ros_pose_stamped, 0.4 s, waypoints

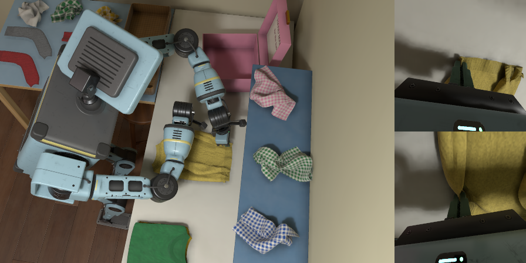R 408 125 801, 0 6 -100, 0 -100 -6, 3. L 593 98 799, 22 -6 -97, -1 -100 6, 4. Base. Camera 578 -639 2399, -7 43 -90, 99 13 -1
right_pose: {position: {x: 0.4085, y: 0.1254, z: 0.8010}, orientation: {x: -1.000, y: 0.000, z: 0.000, w: 0.028}}
right_gripper: {position: 0.0032}
left_pose: {position: {x: 0.5929, y: 0.0977, z: 0.7993}, orientation: {x: 0.993, y: -0.004, z: 0.112, w: 0.030}}
left_gripper: {position: 0.0038}
base: {forward: 0.0000, left: 0.0000, turn_left: 0.000}

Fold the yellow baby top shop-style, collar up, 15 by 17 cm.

right_pose: {position: {x: 0.4085, y: 0.1165, z: 0.8240}, orientation: {x: -0.998, y: 0.001, z: 0.000, w: 0.058}}
right_gripper: {position: 0.0004}
left_pose: {position: {x: 0.5937, y: 0.0922, z: 0.8153}, orientation: {x: 0.994, y: -0.008, z: 0.112, w: -0.006}}
left_gripper: {position: 0.0013}
base: {forward: -0.0001, left: 0.0000, turn_left: 0.000}
